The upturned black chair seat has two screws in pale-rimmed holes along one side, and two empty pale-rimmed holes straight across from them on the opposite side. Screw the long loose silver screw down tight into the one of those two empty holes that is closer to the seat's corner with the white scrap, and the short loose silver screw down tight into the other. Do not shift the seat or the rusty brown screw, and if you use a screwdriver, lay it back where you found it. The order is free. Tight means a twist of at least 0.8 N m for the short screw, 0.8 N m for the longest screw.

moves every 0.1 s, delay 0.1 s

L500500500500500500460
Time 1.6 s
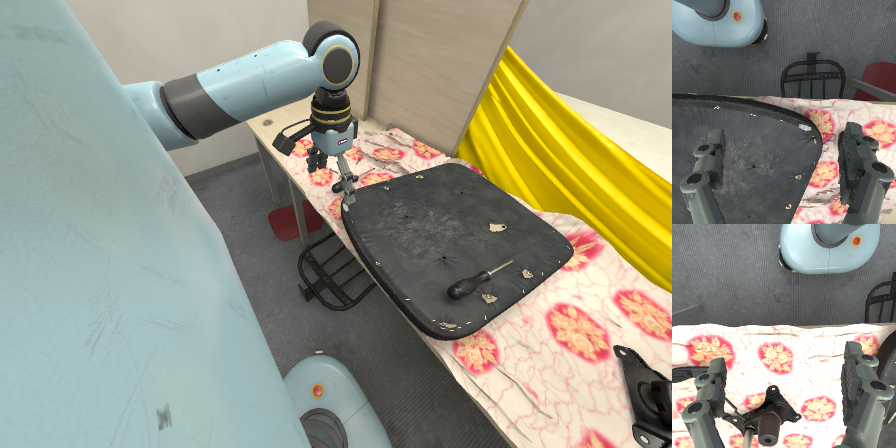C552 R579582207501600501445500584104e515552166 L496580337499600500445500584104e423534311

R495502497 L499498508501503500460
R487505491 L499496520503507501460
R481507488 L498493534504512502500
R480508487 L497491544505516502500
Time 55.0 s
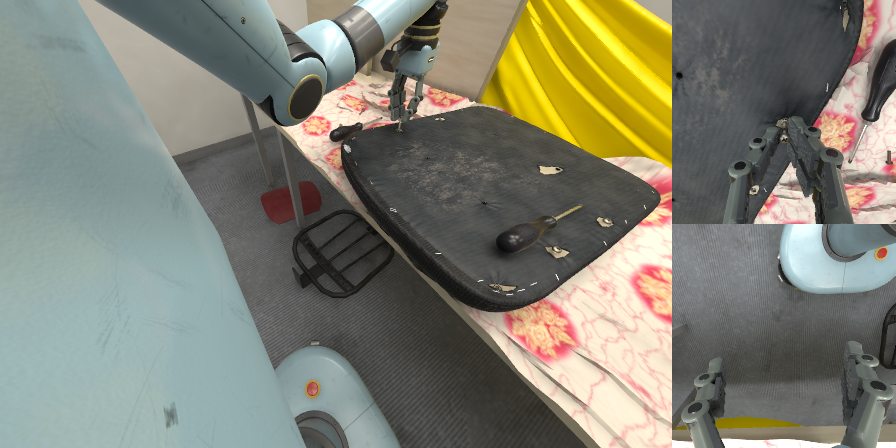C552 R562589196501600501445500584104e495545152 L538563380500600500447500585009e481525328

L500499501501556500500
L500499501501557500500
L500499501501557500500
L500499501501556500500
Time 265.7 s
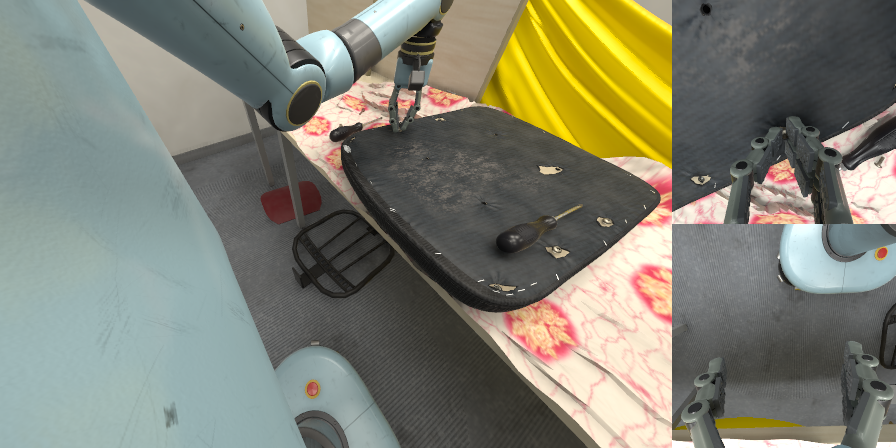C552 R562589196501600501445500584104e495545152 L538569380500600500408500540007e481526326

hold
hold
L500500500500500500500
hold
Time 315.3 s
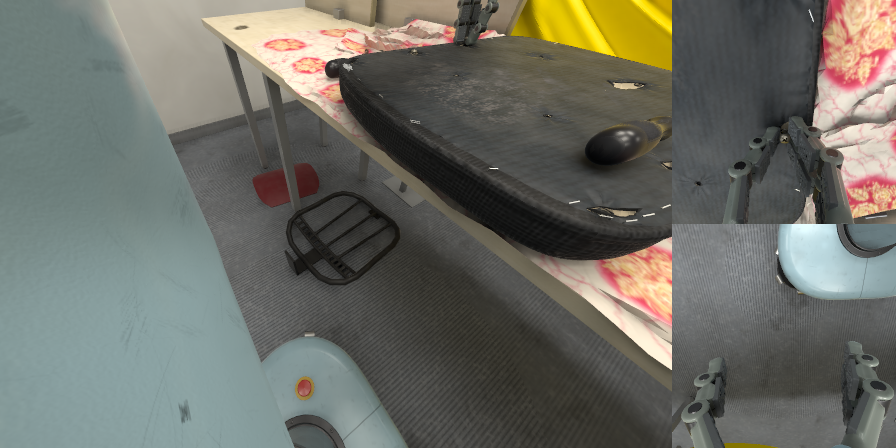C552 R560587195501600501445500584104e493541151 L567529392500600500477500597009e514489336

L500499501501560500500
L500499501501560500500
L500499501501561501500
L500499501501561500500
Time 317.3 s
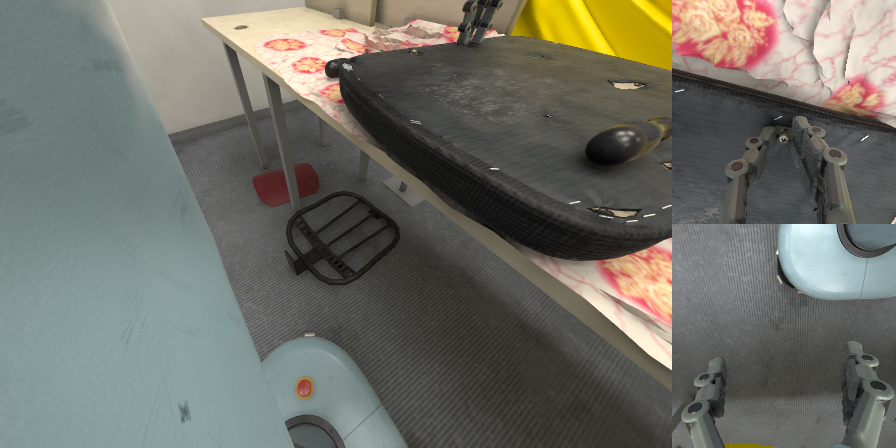C552 R560587195501600501445500584104e493541151 L567529392499600500568500573017e514489336

L499500499500439500500
L500500499500440500500
L500500500500440499500
L500499500500439499500
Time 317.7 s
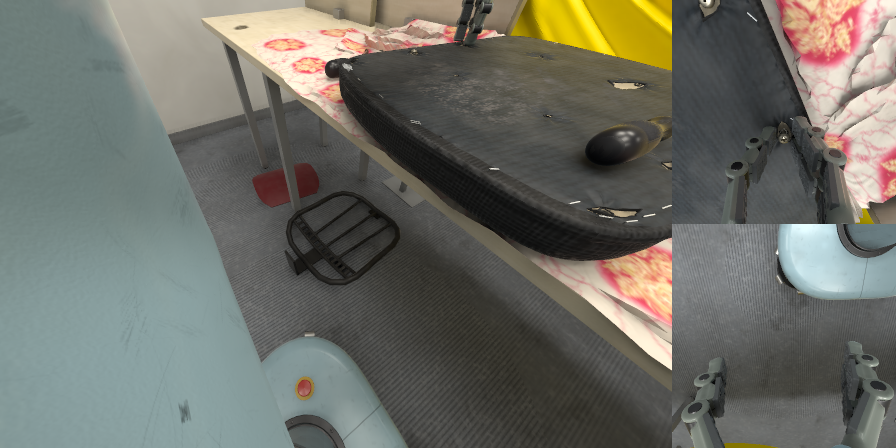C552 R560587195501600501446500584104e493541151 L567529392499600500497500600017e514489336

L499499500499439500500
L499499500499440500500
L500499500500440500500
L500500499500439500500
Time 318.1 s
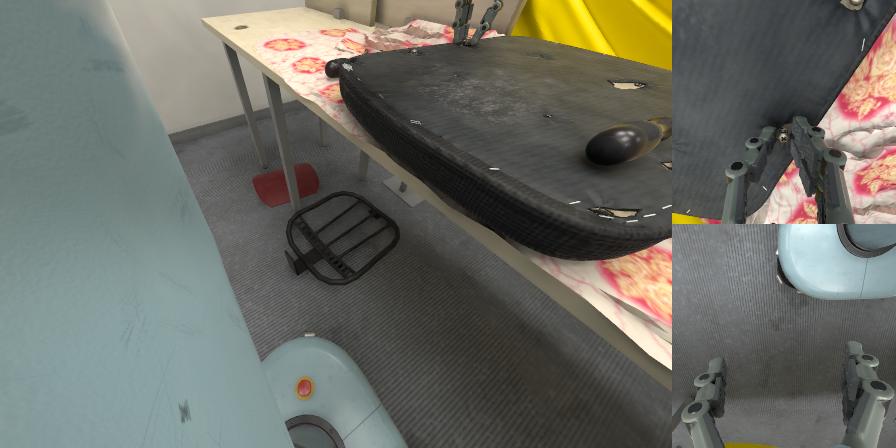C552 R560587195501600501446500584104e493541151 L567529392500600499420500560017e514488336

L500500499500439499500
L500500500500440499500
L499500501500440500500
L500499500500439500500
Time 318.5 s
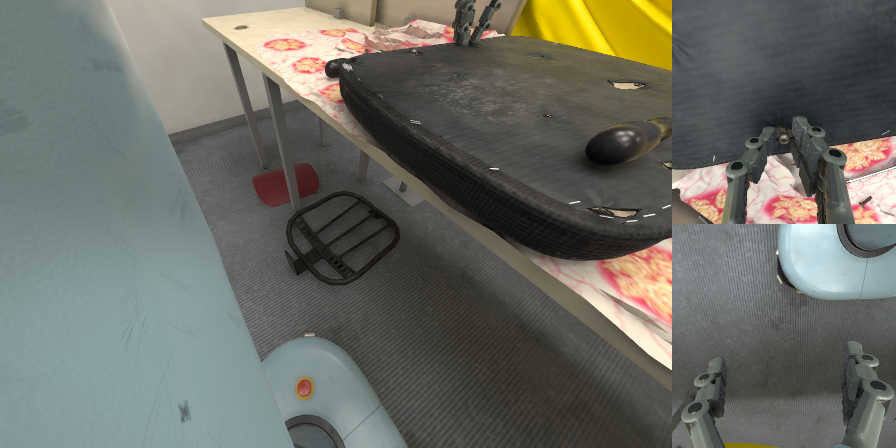C552 R560587195501600501446500584104e493541151 L567529392500600500403500476017e513489336

L500499499500439499500
L500499500500439499500
L499500500499440500500
L500499500499440500500
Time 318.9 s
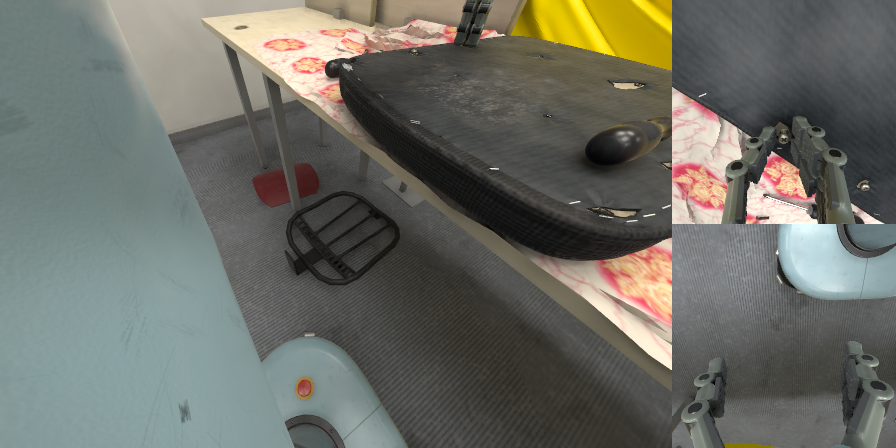C552 R560587195501600501446500584104e493541151 L567529392500600500469500405017e513490336

L500499500500439500500
L500499500501447500491
L500500500500489500500
L500500500500534500500
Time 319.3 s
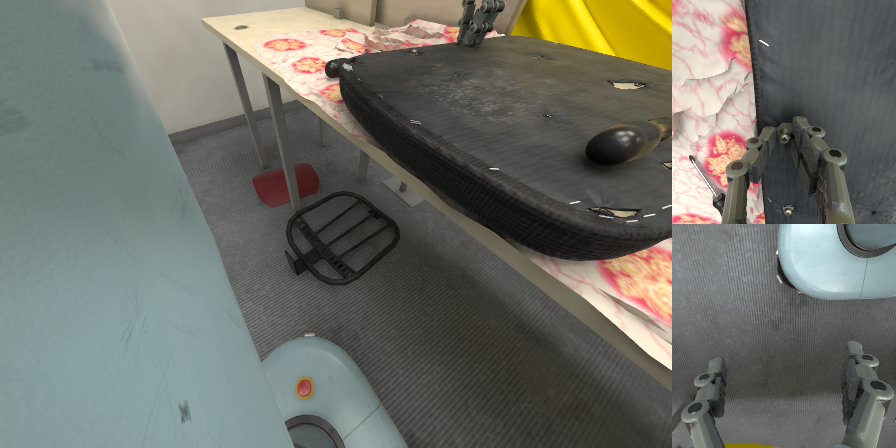C552 R560587195501600501446500584104e493541151 L567529392500600500543500410015e514489336

L500499500500556500500
L500499499500561500500
L500499499500561500500
L499499499500561500500
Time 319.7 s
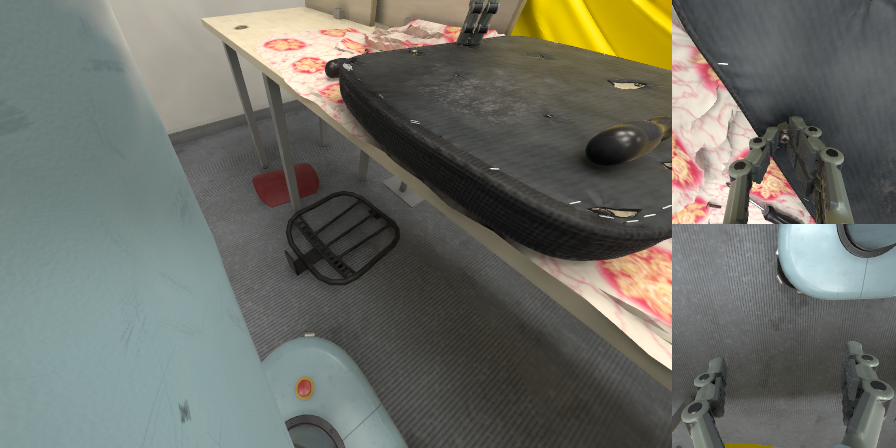C552 R560587195501600501446500584104e493541151 L567529392500600500466500406009e513489336

L499499500500561500500
L499499500500560500500
L499499500501560500500
L499499500501561500500
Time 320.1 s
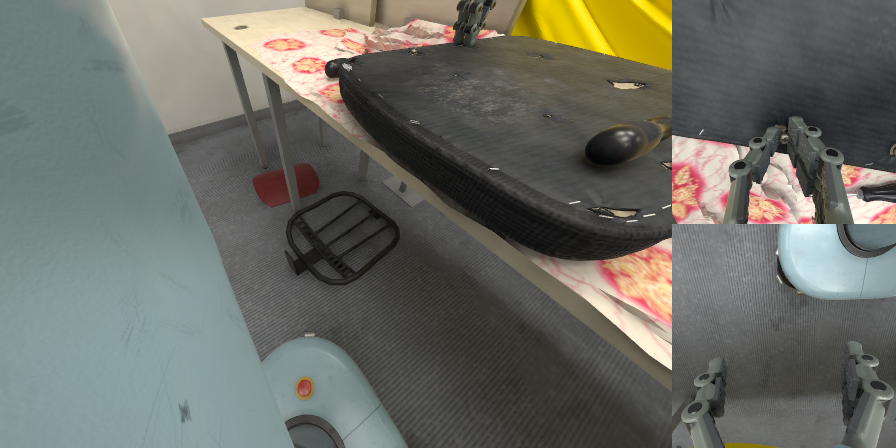C552 R560587195501600501446500584104e493541151 L567529392500600499405500467009e513489336

L499499500500561501500
L499499500500560501500
L500499500501560500500
L499499500501561500500
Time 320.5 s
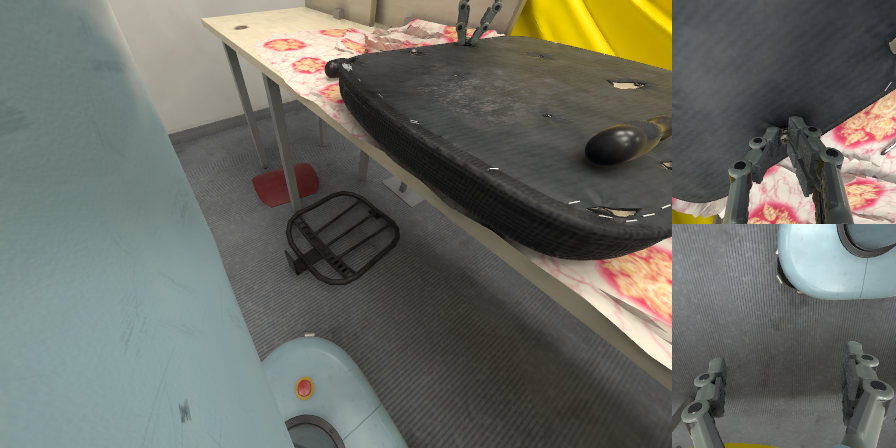C552 R560587195501600501445500584104e493541151 L567529392500600499410500543009e514489336

L499499501501561500500
L499499501500560501500
L500499501500560501500
L500499501501561500500
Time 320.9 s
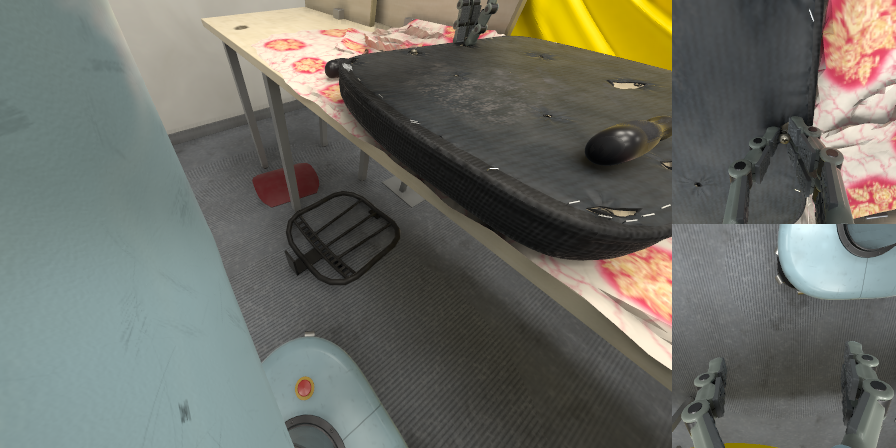C552 R560587195501600501446500584104e493541151 L567529392500600499477501597009e514489336

L500499501501561500500
L500499501501561500500
L500499501501560500500
L500499501500560500500
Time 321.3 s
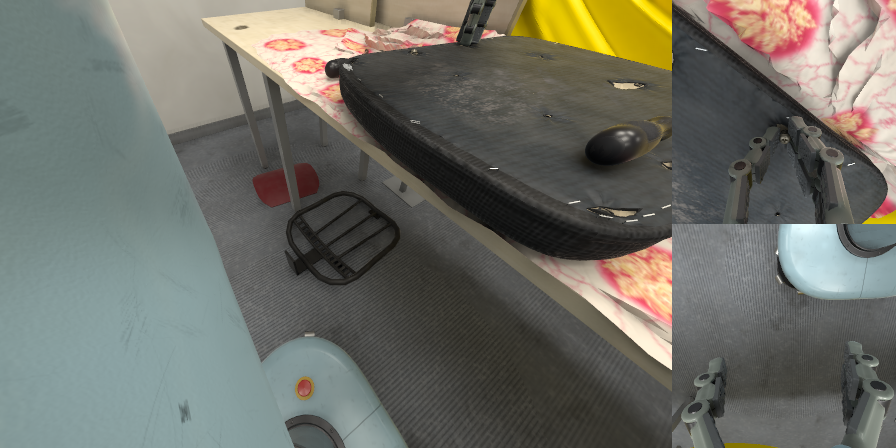C552 R560587195501600501446500584104e493541151 L567529392499600500570500571009e514490336

L500499501500561500500
L500499500501561500500
L500499500501561500500
L501499500500556500500
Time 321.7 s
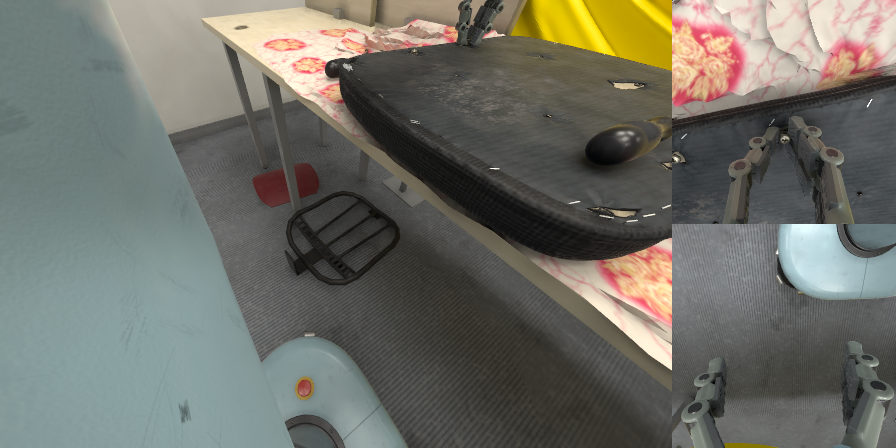C552 R560587195501600501446500584104e493541151 L567529392500600501600500491009e513490335

L501499500500536500500
hold
hold
L500499500
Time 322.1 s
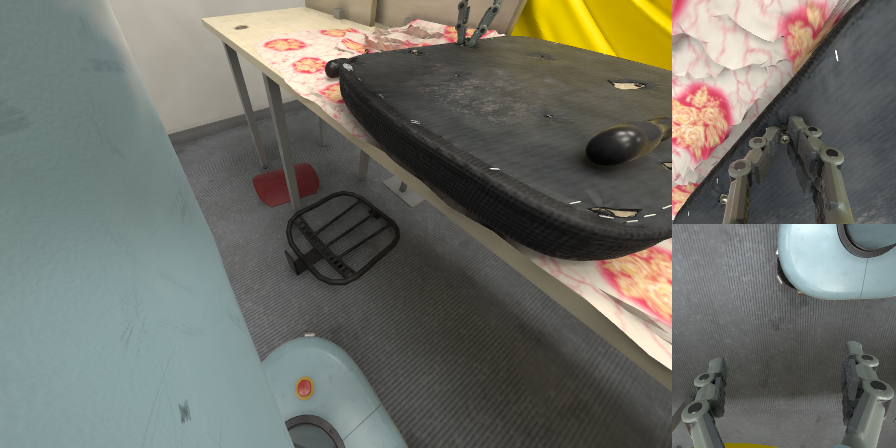C552 R560587195501600501446500584104e493541151 L567529392500600500586500450009e513490336

L500499500500496500508
L500499500500475500500
L500499500500453499500
L500499499500442499500
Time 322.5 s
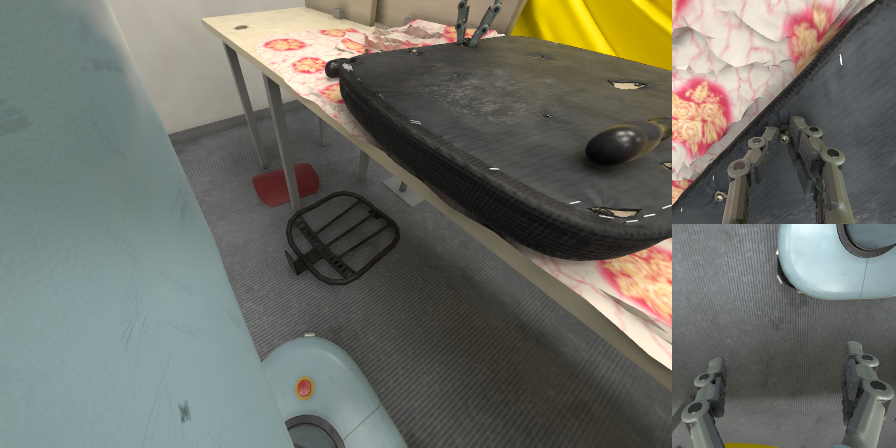C552 R560587195501600501446500584104e493541151 L567529392500600501596500472017e513490336

L499500499500440500500
L500500500499439500500
L500500500499439500500
L500499500500439500500
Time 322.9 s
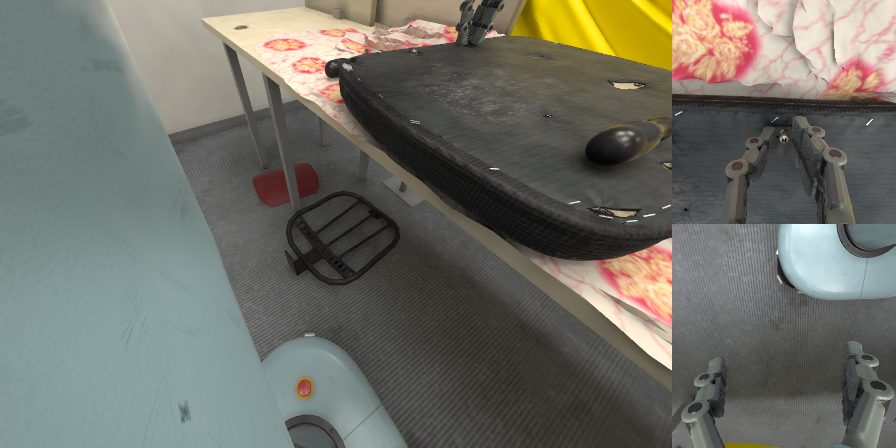C552 R560587195501600501445500584104e493541151 L567529392500600500582500557017e514489336

L500499499500440500500
L500499499500440499500
L499500500500439499500
L499500500500439500500
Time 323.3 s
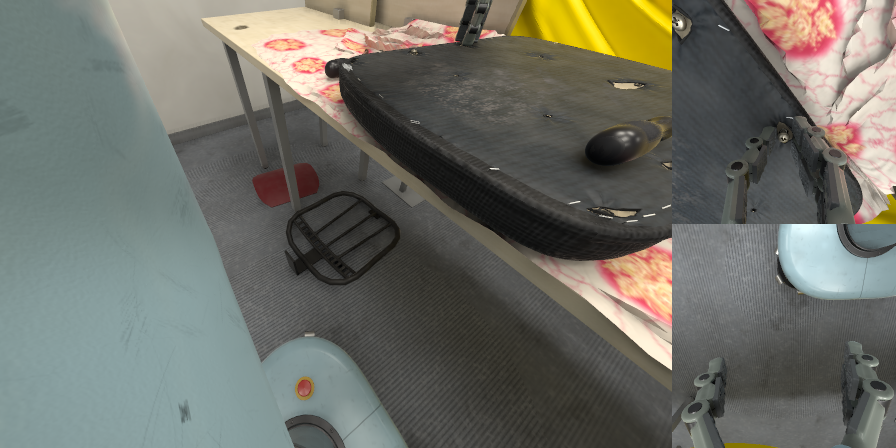C552 R560587195501600501446500584104e493541151 L567529392500600500508500600017e514490336

L500499500499440500500
L500499500499440500500
L500499500500439500500
L500500500500439500500
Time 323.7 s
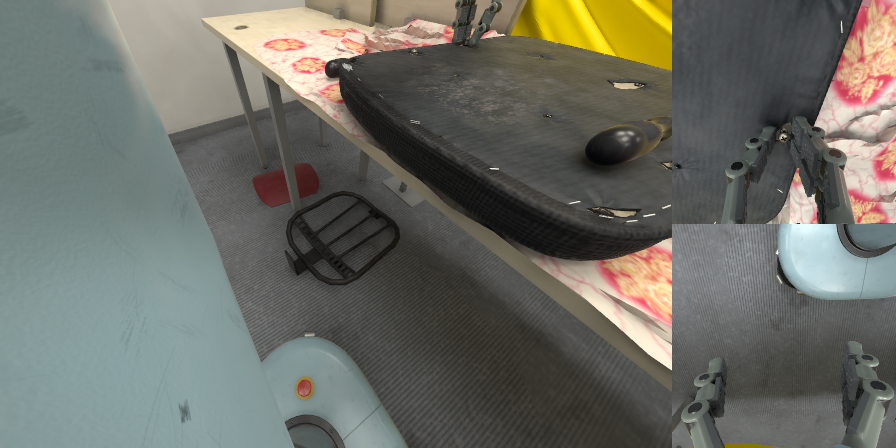C552 R560587195501600501446500584104e493541151 L567529392500600499435500576017e514488336

L500500499500440499500
L499500500500440499500
L499500500500439500500
L500499500500439500500
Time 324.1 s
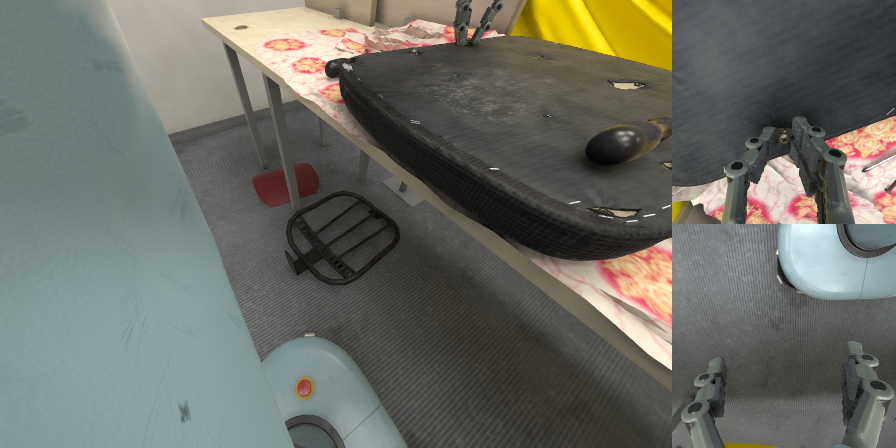C552 R560587195501600501446500584104e493541151 L567529392500600500401500487017e514489336

L500499499500440499500
L500499500500440499500
L500499500500439500500
L500499500499439500500
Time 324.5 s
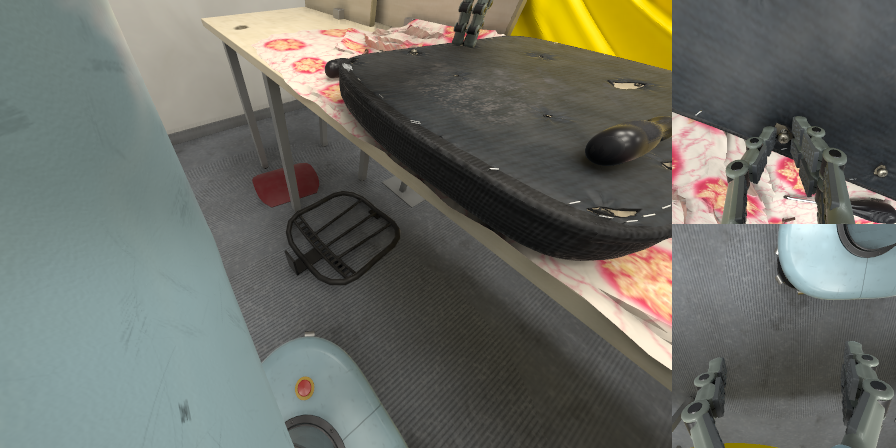C552 R560587195501600501446500584104e493541151 L567529392500600500448500414017e514490336

L500500500500440499500
L499500500500440499500
L499500500500448500491
L500499500500489500500
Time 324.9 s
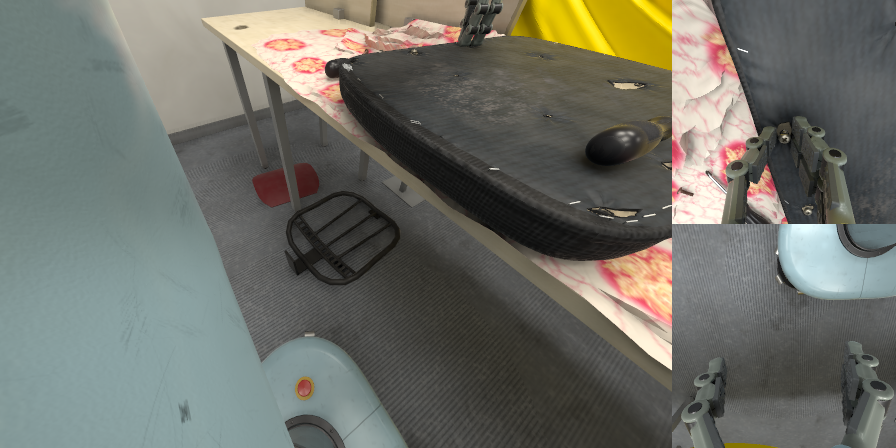C552 R560587195501600501446500584104e493541151 L567529392501600500533500405017e513490336

L500499500500533500500
L500500499500556500500
L500499499500560500500
L500499499500561500500
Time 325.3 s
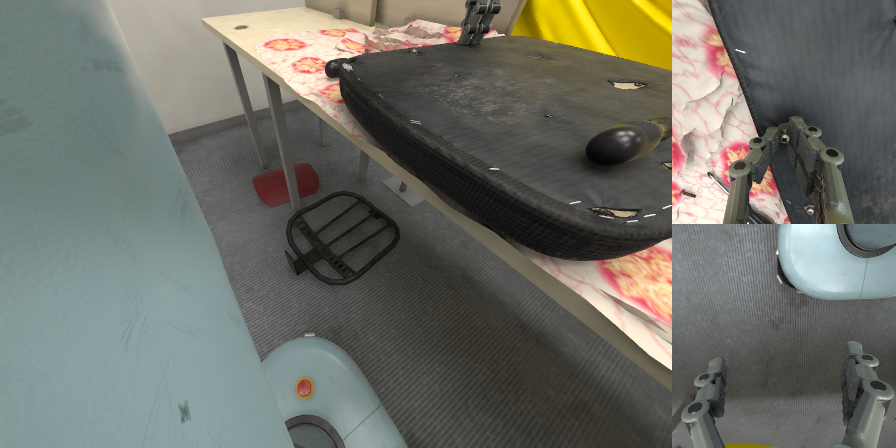C552 R560587195501600501446500584104e493541151 L567529392501600500488500401009e513490336

L500499500501561500500
L499499500501561500500
L499499500500560501500
L499499500500560501500
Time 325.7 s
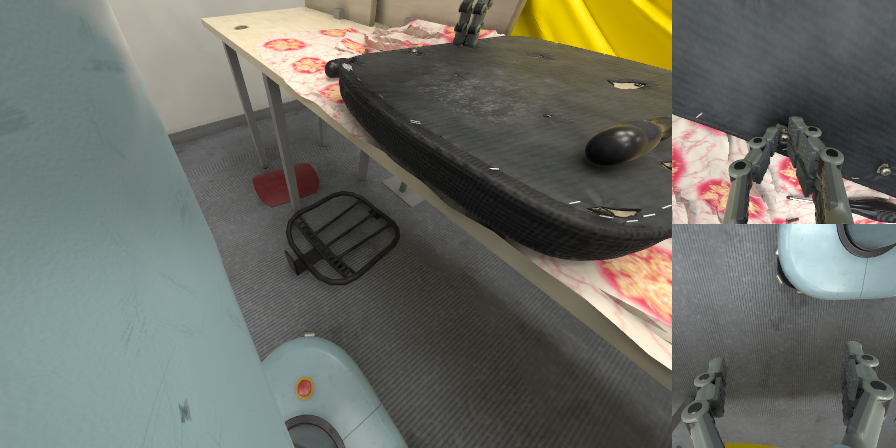C552 R560587195501600501446500584104e493541151 L567529392501600500421501438009e513490336

L500499500500561500500
L499499500501561500500
L499499500501561500500
L499499500501560501500
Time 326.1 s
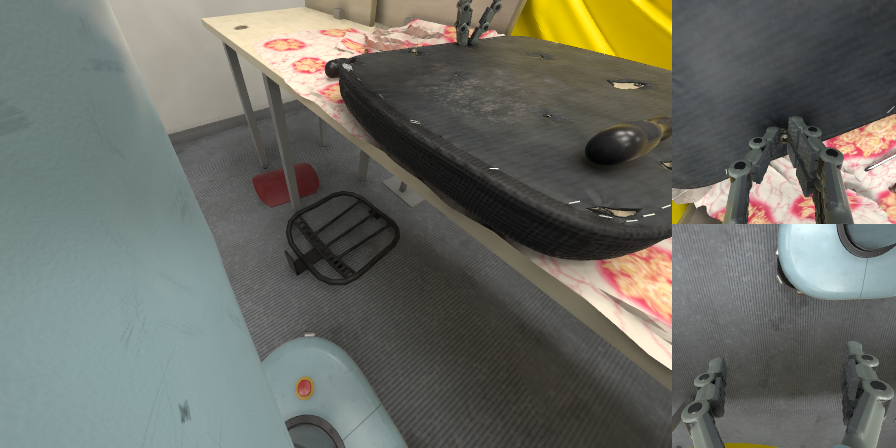C552 R560587195501600501445500584104e493541151 L567529392500600500406500533009e513490336

L499499500500560501500
L500499501500561500500
L500499501500561500500
L500499501501560500500
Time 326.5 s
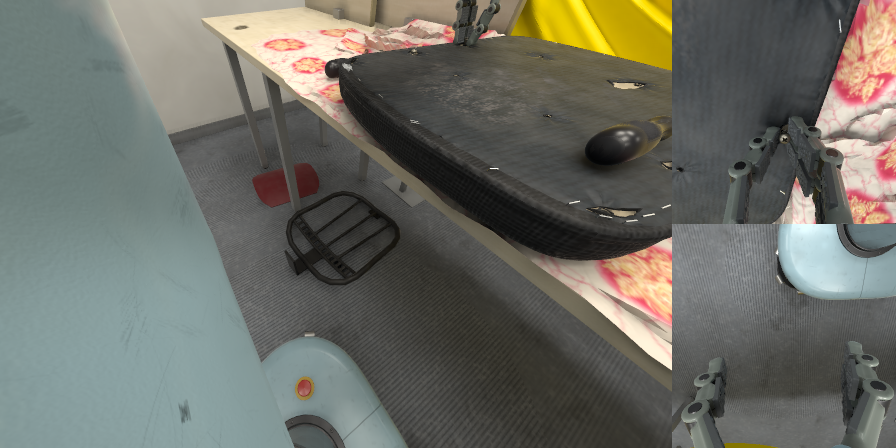C552 R560587195501600501445500584104e493541151 L567529392500600499467501594009e514489336

L500499501501560500500
L500499501501561500500
L500499501501561500500
L500499501501561500500
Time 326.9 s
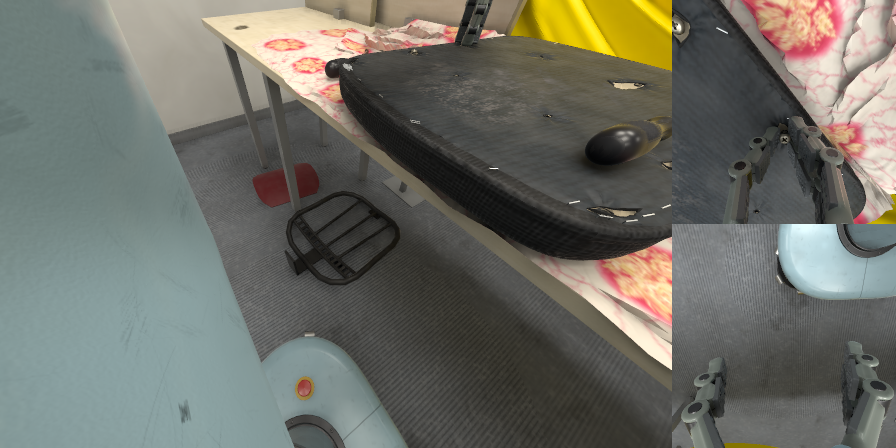C552 R560587195501600501446500584104e493541151 L567529392499600500552501585009e514489336

L500499501501561500500
L500499500501560500500
L500499500500560500500
L500499500500561500500
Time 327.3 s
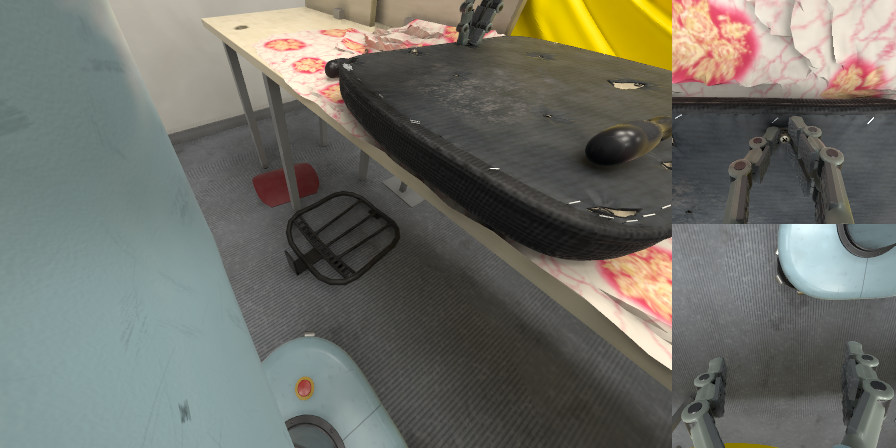C552 R560587195501600501446500584104e493541151 L567529392500600500597500524009e513490336

L500499500501557500500
L500499500501536500500
L500499500500513500500
hold
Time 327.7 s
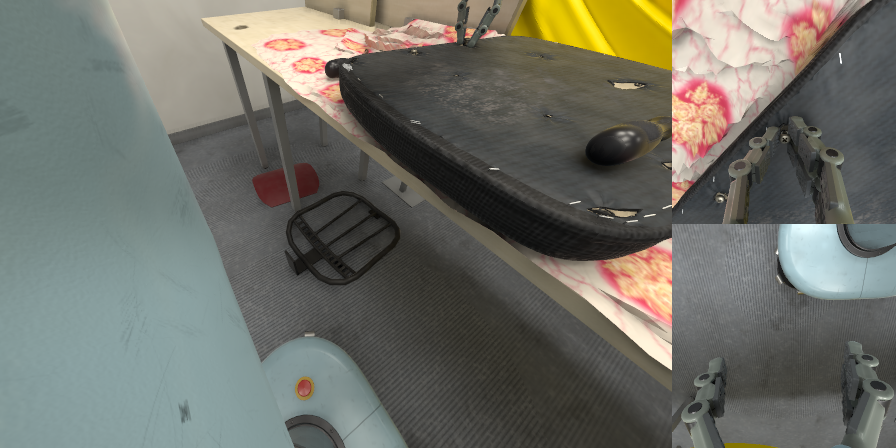C552 R560587195501600501446500584104e493541151 L567530392500600501587500450009e513490336

L500499500500500500500
hold
L500499500500496500508
L500499500500475500500
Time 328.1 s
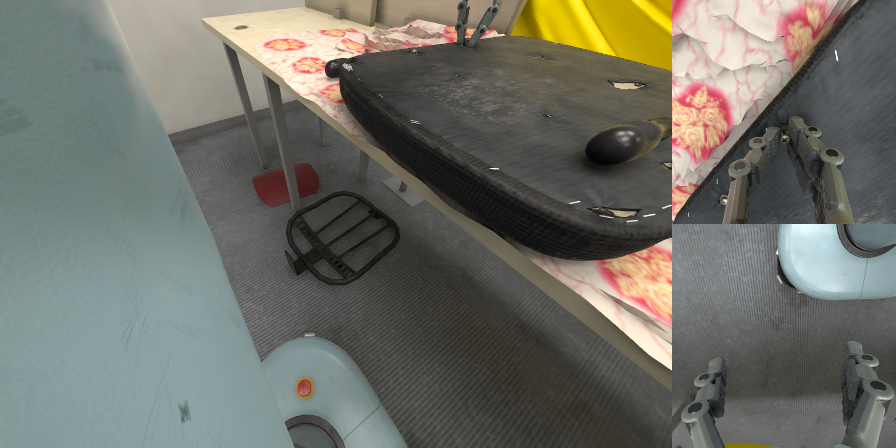C552 R560587195501600501445500584104e493541151 L567530392500600500588500452009e513490336

L500499500500453500500
L500500499500442499500
L500500499500440499500
L500500500499439500500
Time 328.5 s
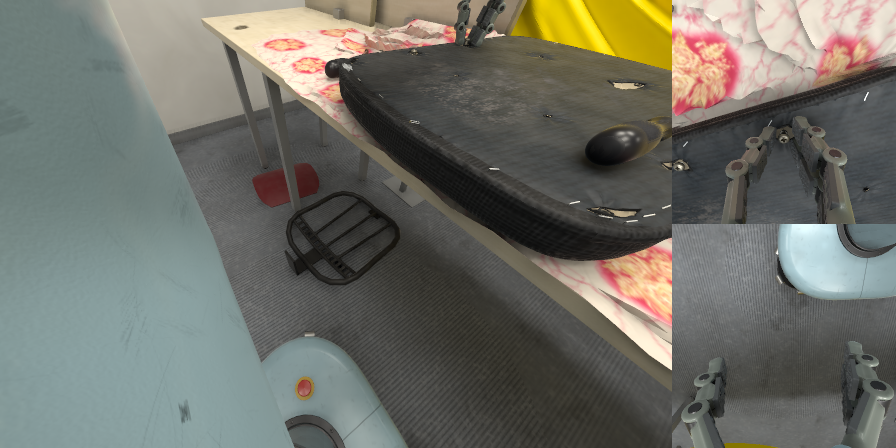C552 R560587195501600501445500584104e493541151 L567529392500600501596500526017e513490335

L500499500499439500500
L500499499500440500500
L499500499500440500500
L500499500500439500500
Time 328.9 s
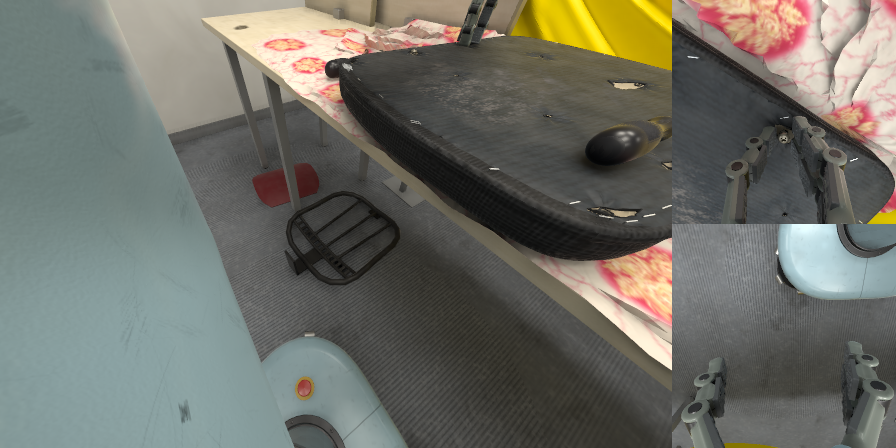C552 R560587195501600501446500584104e493541151 L567529392499600500550500586017e514489336

L500499500500439500500
L500499500500440499500
L499500499500440499500
L499500500500439500500
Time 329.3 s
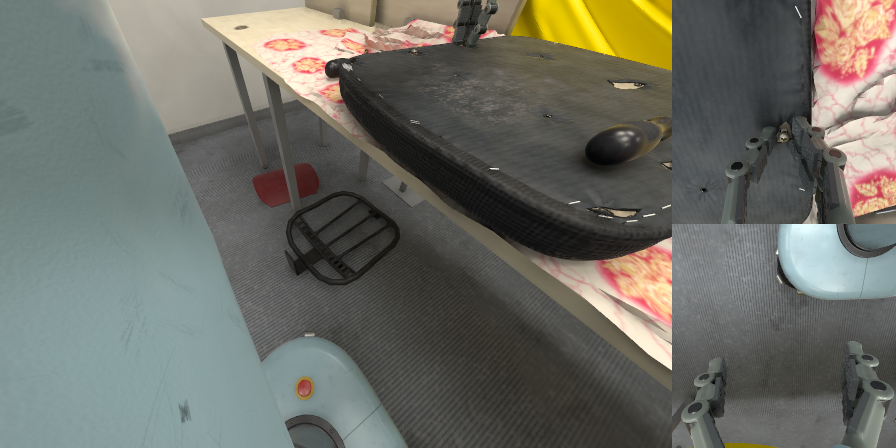C552 R560587195501600501446500584104e493541151 L567529392500600500454500589017e514490336

L500500500499439500500
L501499500499440499500
L500499500500440499500
L499500500500439500500
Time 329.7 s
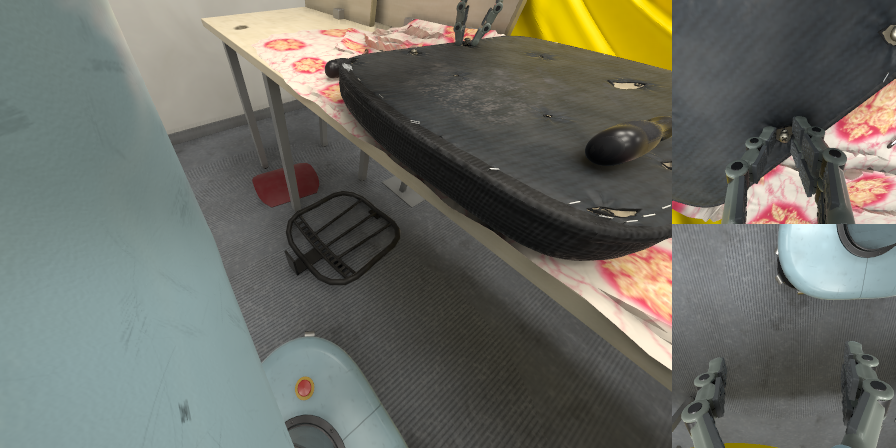C552 R560587195501600501446500584104e493541151 L567529392500600499402500520017e514489336

L499500500500439500500
L500499500500439500500
L500499500500440499500
L500499500500440499500
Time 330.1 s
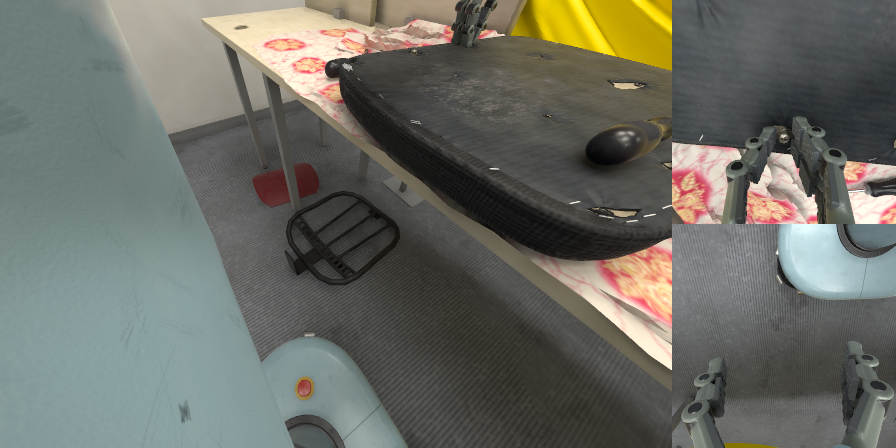C552 R560587195501600501446500584104e493541151 L567529392500600500423500436017e513490336

L499500500500439500500
L500500500499439500500
L500499499500440499500
L500499500500440499500
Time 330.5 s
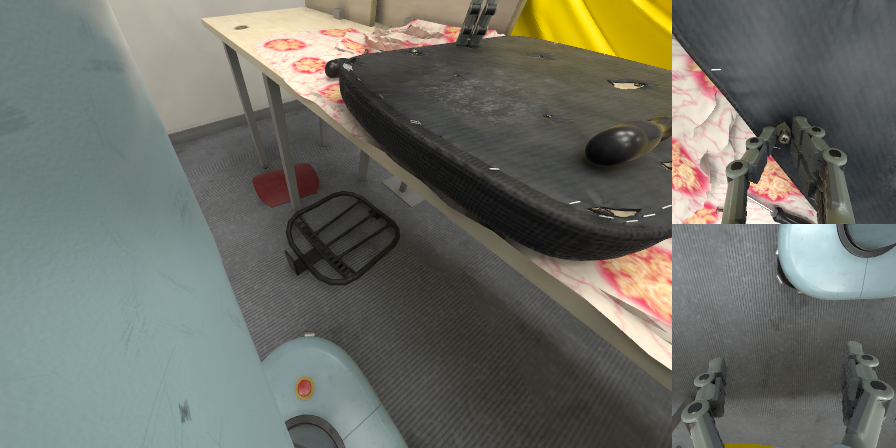C552 R560587195501600501446500584104e493541151 L567529392500600500490500400017e513489336

L500500500500447500491
L500500500500489500500
L500500499500534500500
L499499500500556500500
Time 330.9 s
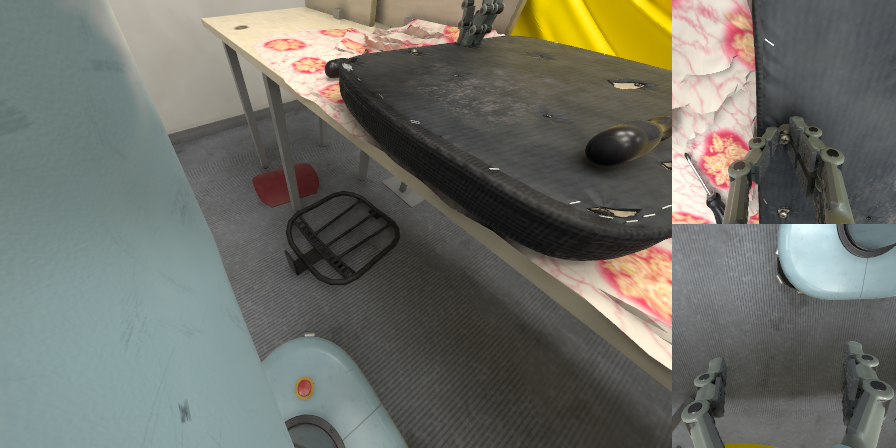C552 R560587195501600501445500584104e493541151 L567530392500600500530500405010e513490336

L500499500500560500500
L500499499501561500500
L500499499501561500500
L500499499500561500500
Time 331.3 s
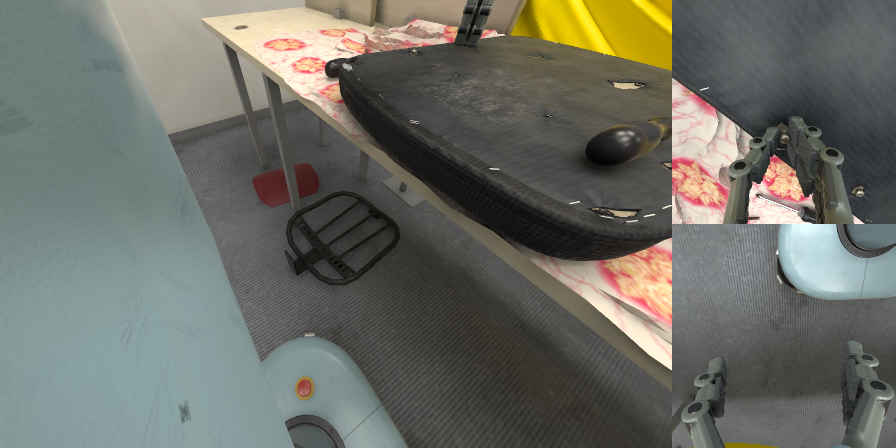C552 R560587195501600501446500584104e493541151 L567530392501600500437500422009e513490336

L499499500500561501500
L499499500500561500500
L499499500500560500500
L499499500501560500500
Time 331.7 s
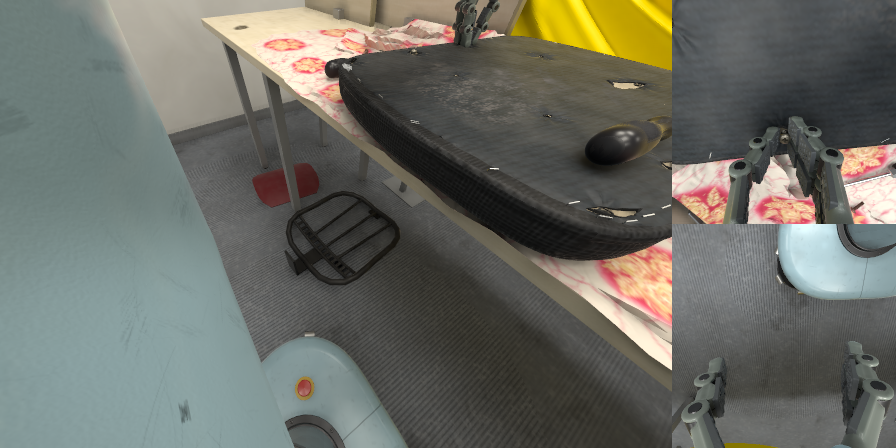C552 R560587195501600501445500584104e493541151 L567530392500600499400500500009e513489336

L499499500501561500500
L499499500500561500500
L499499500500560501500
L500499501501560501500
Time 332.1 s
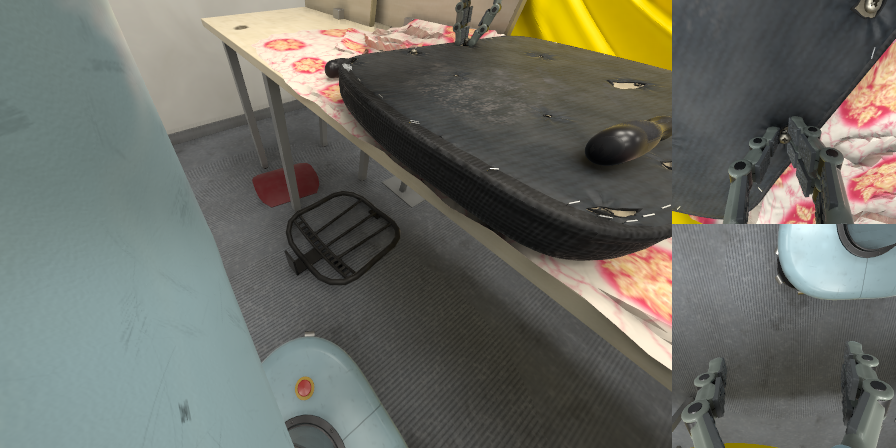C552 R560587195501600501445500584104e493541151 L567530392500600499429501571009e513489336

L500499501501561500500
L500499501500561500500
L499499501500561500500
L499499501501561500500
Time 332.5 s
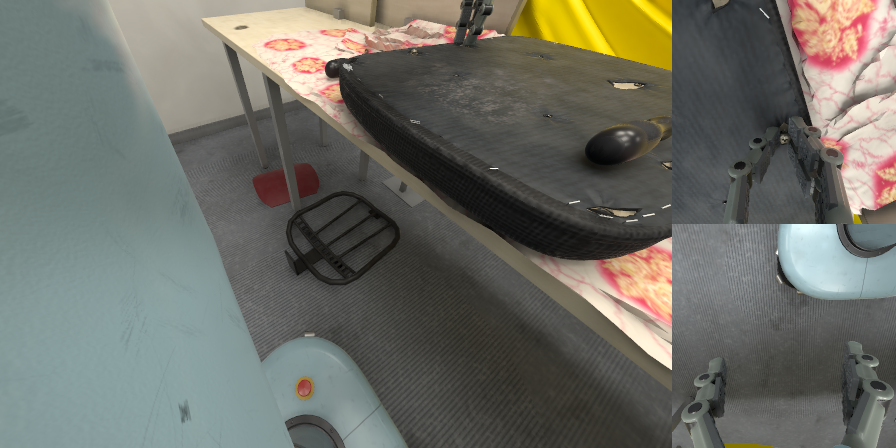C552 R560587195501600501446500584104e493541151 L567530392499600499521501598009e514489336

L500499501501561500500
L500499501501560500500
L500499501501560500500
L500499501501561500500
